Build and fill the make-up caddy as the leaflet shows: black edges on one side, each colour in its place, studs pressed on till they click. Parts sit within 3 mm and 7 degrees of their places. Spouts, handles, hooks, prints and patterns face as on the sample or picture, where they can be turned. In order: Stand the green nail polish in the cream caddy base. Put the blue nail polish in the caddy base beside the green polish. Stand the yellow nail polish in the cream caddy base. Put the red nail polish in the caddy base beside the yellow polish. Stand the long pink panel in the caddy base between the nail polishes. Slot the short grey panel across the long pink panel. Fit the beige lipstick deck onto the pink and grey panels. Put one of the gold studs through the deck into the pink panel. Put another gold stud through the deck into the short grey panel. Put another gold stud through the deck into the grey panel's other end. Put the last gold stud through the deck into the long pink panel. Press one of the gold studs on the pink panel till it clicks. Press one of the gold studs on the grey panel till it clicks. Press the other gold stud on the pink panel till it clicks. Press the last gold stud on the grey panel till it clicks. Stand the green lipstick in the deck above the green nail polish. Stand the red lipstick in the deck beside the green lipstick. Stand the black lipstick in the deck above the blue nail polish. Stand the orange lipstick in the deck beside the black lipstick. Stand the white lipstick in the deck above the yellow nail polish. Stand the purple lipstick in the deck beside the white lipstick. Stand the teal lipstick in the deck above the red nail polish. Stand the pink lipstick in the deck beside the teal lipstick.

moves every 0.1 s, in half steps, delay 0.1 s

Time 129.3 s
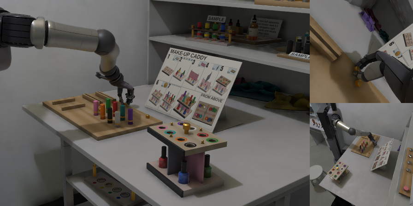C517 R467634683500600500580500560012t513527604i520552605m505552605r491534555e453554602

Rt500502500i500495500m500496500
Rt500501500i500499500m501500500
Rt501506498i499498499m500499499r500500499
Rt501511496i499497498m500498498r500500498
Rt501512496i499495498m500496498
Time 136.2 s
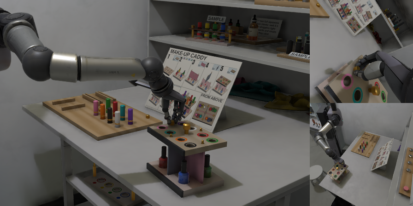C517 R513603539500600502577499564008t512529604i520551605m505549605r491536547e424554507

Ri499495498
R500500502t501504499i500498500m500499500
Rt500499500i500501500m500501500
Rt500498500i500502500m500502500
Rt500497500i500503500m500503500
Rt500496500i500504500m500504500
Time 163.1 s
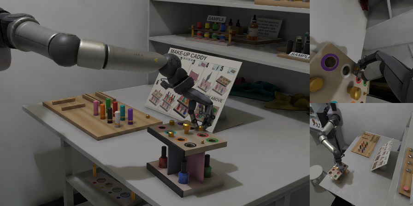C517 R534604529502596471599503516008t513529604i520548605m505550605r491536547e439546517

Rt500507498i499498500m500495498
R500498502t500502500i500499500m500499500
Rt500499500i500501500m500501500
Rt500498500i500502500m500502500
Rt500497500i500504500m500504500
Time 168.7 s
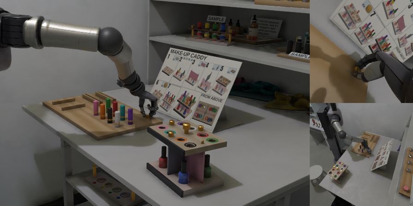C517 R493634642500600500589500545015t513525604i519554605m505552605r492534556e462548569

Rt500503500i500496500m500495500
Rt500499500i500495500m500500499
Ri500495500m500501500
Rt500503499i500500499m500498499
Rt500509498i500499499m500495499r499500499
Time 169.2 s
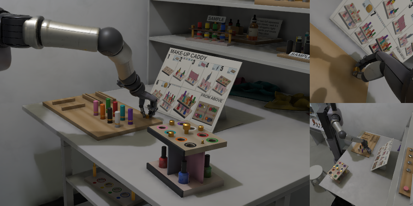C517 R493634642500600500589500545011t513525604i520549606m505550605r492534556e462548569

Rr499500497
R500490496t500506499m500497499
R501472492500502500500t500506498i499497499m500496498
R506454472500506500500t501507498i499496499m500495498r500500498
R514438441500514500500t501508498r500500498
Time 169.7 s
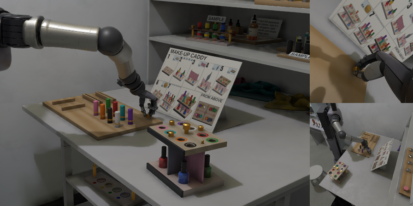C517 R494632641500600500589500545009t513527604i520550605m505548605r491534553e462548568

R524430411500522500500r500500498
R529430390500528500500r500500498
R532434380500530500500t500509498r500501498
R533436374500530500500t500510497i499496498m499495497r500501498
R535440372500532500500t500511496i499495498m499494497r500501498
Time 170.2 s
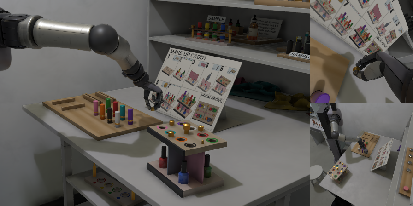C517 R500618620500600500596500528009t513528604i520550605m505548605r491535549e458544546

R535442372500532500500r500501498
R535446372500532500500
R535448370500532500500e448504414
R535450368498532500500
R535452366498532500500
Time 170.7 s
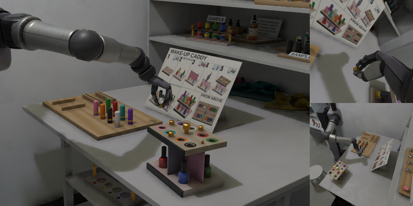C517 R508607593500600501600500506008t513528604i520550605m505548605r491536547e448545527

R537452368498534500500
R537456368500534500500
R537458368500534500500
R537462366500534500500
R537464364498534500500
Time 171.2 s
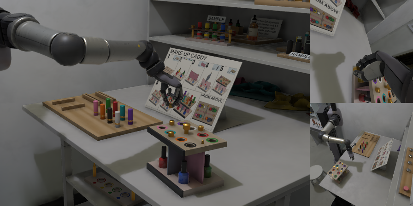C517 R515598566500600501598500482008t513528604i520550605m505548605r491536547e439546516

R537466364498534500500
R537468364498534500500
R539472364500534500500
R539476364500534500500
R537478362500534498500
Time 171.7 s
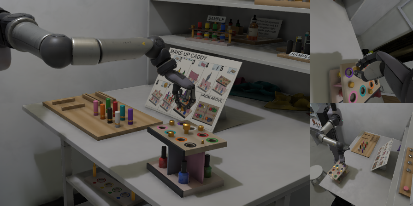C517 R523593541499600500592501462008t513528604i520550605m505548605r491536547e434547513

R537482362498534498500
R537486362498534500500
R537496372498532500500
R532514386498530500500
R524530415498522498500
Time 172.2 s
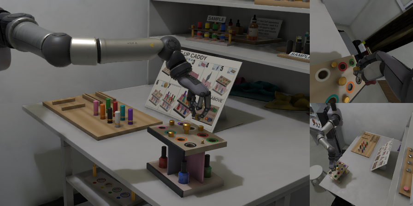C517 R531591511499600501580501440008t513528604i520550605m505548605r491536547e437546515

R514540447498514498500
R506536474
R501526490
hold
hold
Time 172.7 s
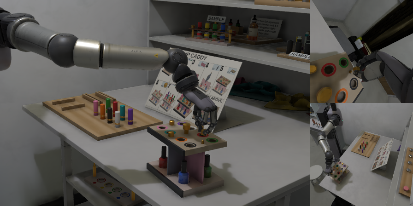C517 R533598504500600500576500435008t513528604i520550605m505548605r491536547e439547517

R500500504500500500500
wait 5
Rt500509497
R498498504
hold
hold
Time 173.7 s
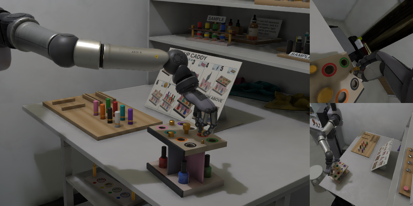C517 R533598504500600500576500435008t513528604i520550605m505548605r491536547e439547517

hold
R498500502
R498504504
R496510504498500498500
R496512504
R494514502
R496512502498500500500
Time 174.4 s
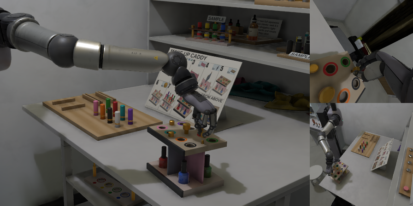C517 R533600504501600499576499435008t513528604i520550605m505548605r491536547e439547516

R496512502
R498512504
R498512504
R498512504
R498510502
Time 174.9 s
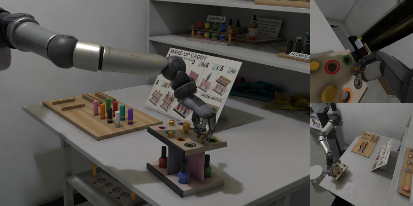C517 R532602504501600499576498435008t513528604i520550605m505548605r491536547e439547517

R500496502
hold
hold
hold
hold
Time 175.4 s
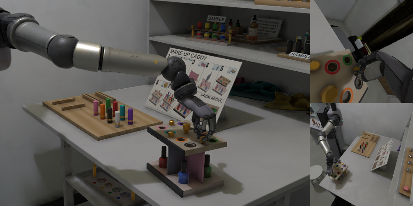C517 R532602504501600499576499435008t513528604i520550605m505548605r491536547e439547517

hold
R498500502
R498504502500500498500
R498508502502500496500
hold
R498502502
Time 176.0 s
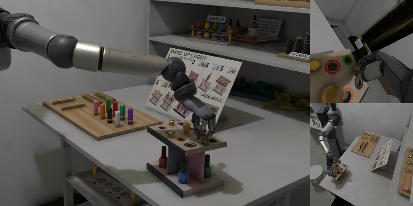C517 R532603504502600499576498435008t513528604i520550605m505548605r491536547e438548516

hold
hold
R498498502t500506499i499496499m500496499
R498496502t500501500i500499500m500499500
Rt500499500i500501500m500501500
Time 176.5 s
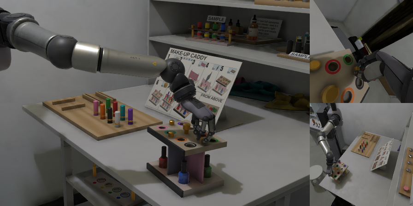C517 R532603504502600500576498435009t513527604i520550605m505548605r491536547e438548516

Rt500498500i500503500m500502500
Rt500497500i500504500m500504500
Rt500496500i500504500
Rt500498500m500503500
Rt500499500i500502500m500505500r500499503
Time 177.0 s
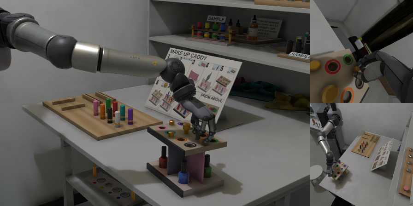C517 R532603504502600500576498435018t513523604i520555605m505552605r491536547e438548516

R498492502498500500500t500499500r500499504
R498478502498500498500i500501500r500499504
R498470502495496492500i500501500r500499505
R496468502489492481500
R496470504484486473500m501500500r500499503
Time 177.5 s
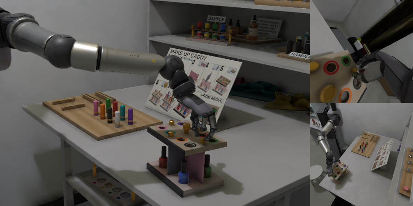C517 R532600504506600497577493436021t513522604i520556605m505556605r491534554e436547514

R494474504482484467500
R494476506484484467500
R494482506486486471500
R496486506491490479500
R498492506495494488500r500500501
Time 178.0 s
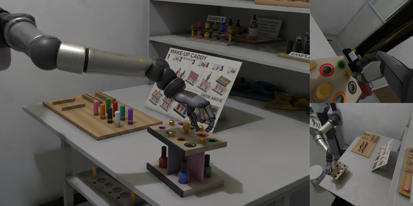C517 R532595504527596488579471446021t513522604i520556605m506556605r491534555e428547508

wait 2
R498498502
hold
Ri500501500
Rt512504500i501509501m500505501r500500501
Rt533520493i502530498m500524504r500499513
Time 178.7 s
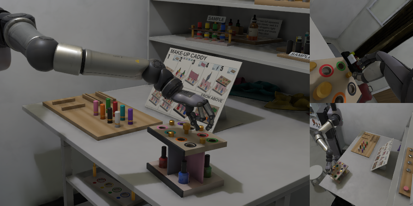C517 R532595504530595488579468447022t515523604i520558605m506557606r491534556e427548508

Rt542537481i502547489m499550497r498522540
Rt532549467i502552477m498562483r495565540
Rt504551462i501534481m498545481r494583516
Rt493534473i500516489r496567492
Rt490516487i500506495m499508493
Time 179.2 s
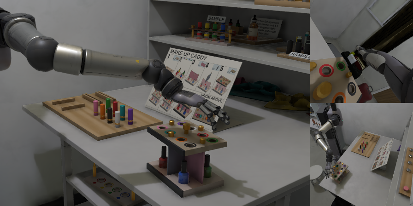C517 R532595504530595488579469447028t558577569i523615587m504621594r486600598e427548508

Rt495502500i497493506m499499501
Rt497489508i492469520m499468515r501484509
Rt491477511i492441522m500427505r503442510
Rt482466508i495436512m502420475r505420483
Rt472461497i499453501m502444458r505436461
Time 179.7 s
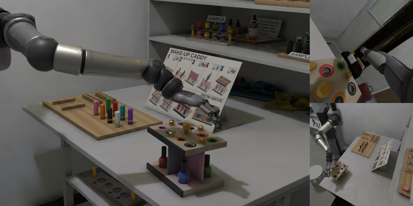C517 R532595504530595488579469447000t541567574i514565608m503557598r489563598e427548508

Rt479472496r503470459
Rt487484496i500492498
Ri500498499m500499495
R498500502t497499498r500500497
R498508502t499499499
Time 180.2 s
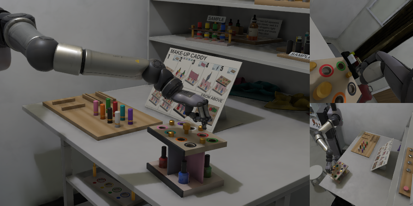C517 R532595504530595488579469447000t520539569i514541605m505536563r492533557e427548508

R496518502500498500500t498498498i500499500
R496522502
R496522502
R498516502
R498510502
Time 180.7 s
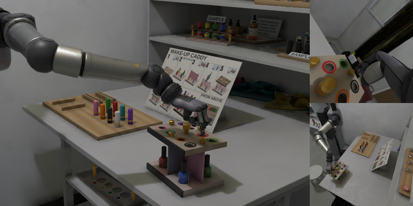C517 R532599504530595488579469448000t518537567i514540605m505536562r491533556e427549508

hold
hold
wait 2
R498504504
R496514506
R496522506
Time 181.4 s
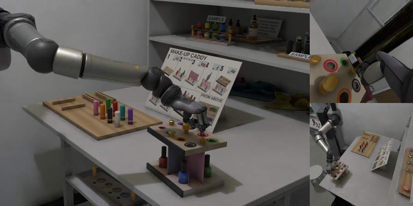C517 R531600504530595488579469448000t518537567i515540604m505536562r491533556e427549508

R496526504
R496528502
R498530500i500499500
R500530500
R502532498
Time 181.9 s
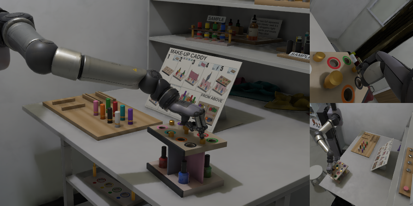C517 R531602505531594488579467448000t518537567i514543605m505536562r491533556e427550508

R502532498
R502534496
Ri501495499
R504536496
Ri501493498
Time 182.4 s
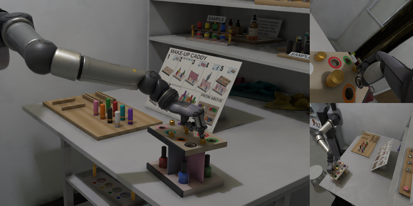C517 R530602505532594488578466448000t518537567i514545606m505536562r491533556e427551508

hold
R504538494i501491497
Ri502489496
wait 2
R504516494
R502492494
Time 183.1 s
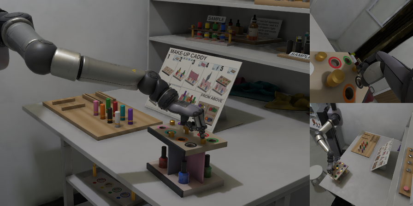C517 R530602505532594488578466448000t518537567i514545606m505536562r491533556e427551508

R494470500i502488496
R479452511
R442444532500500502500i501493497
R409454548i500501500
R396478555i499505502
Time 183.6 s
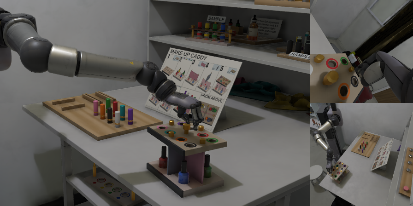C517 R526596507530595488579469448000t518537568i516534602m505536562r491533556e423548506

R402500552i499506502e435488476
R429520539i499504502e461480485
R456530525e484470493
R479526513e504474500
R494516506e506476500
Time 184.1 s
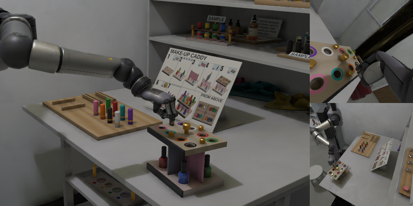C517 R510598515530595488579468448000t518537567i514540605m505536562r491533556e412544501

R498508504e508484503
hold
hold
hold
hold
R498506504
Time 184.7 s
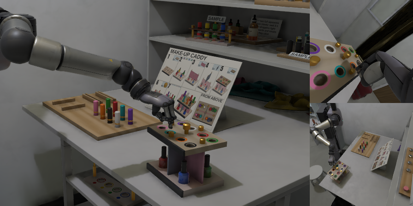C517 R510599515529595488579469448000t518537567i514540605m505536562r491533556e413542502

R498518504
R498528506
R498532504
R500530504
R500532502
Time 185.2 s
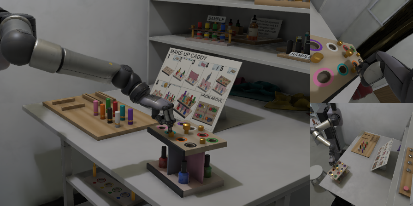C517 R510602515531594488579468448000t518537567i514541605m505536562r491533556e413543502

hold
R504532500
R504534500
Ri501497499
R504536498i501496499
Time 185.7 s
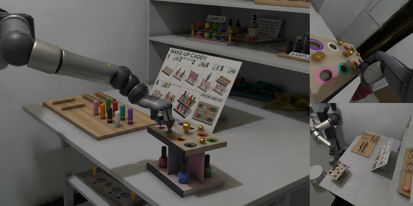C517 R509602516532594487578466448000t518537567i514543606m505536562r491533556e414544502

R506536498i501495498
hold
Ri501494498
R506538498i501495498
hold
Ri501494498
Ri501493498
Ri501492498
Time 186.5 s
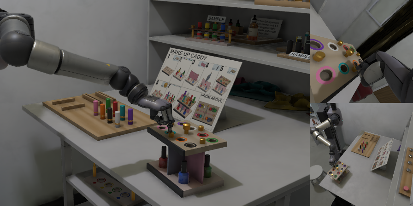C517 R509602516532594487578466448000t518537567i514544606m505536562r491533556e414544502

hold
R506534498i502491497
R506516498i502490497
R506494500
R506470506502498506500
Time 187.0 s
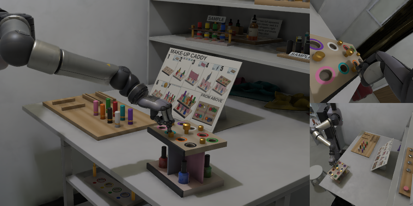C517 R509602515531594487579467448000t518537567i515541605m505536562r491533556e413544502

R505448516502494504500i501492497
R501438542500484502500i500498499
R500446566500472500500i499502501
R502468588500462500500
R507488599500456500500i500502501
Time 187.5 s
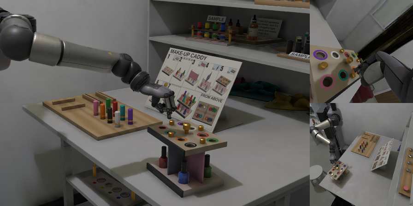C517 R511593524531595492585469458000t518536568i515537603m505536562r491533556e413539502

R508506593500460500500i500502501
R505518578500466500500
R502528552500478500500i499502501
R500534528
R501526512
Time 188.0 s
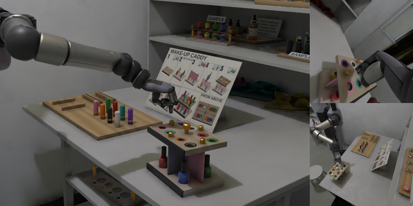C517 R512596538531595498592469477000t518537568i515539604m505536562r491533556e416541503

R500518504
hold
hold
hold
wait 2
R498502502
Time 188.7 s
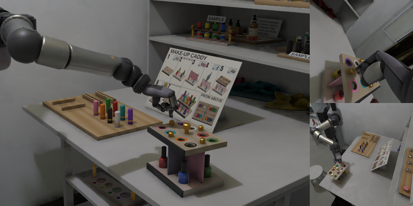C517 R512599538531595499592469477000t518537568i515539604m505536562r491533556e417542503

R498512504
R496526506
R498532506
R498532504
R498532502
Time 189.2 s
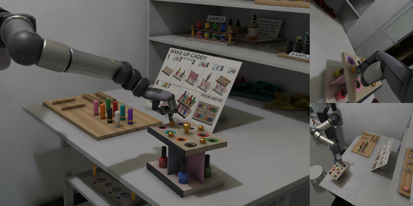C517 R511602539532595499592468477000t518537568i514540605m505536562r491533556e417544503

R500532502i500501500
R502532500
R502532500i500499500
R502534500
hold
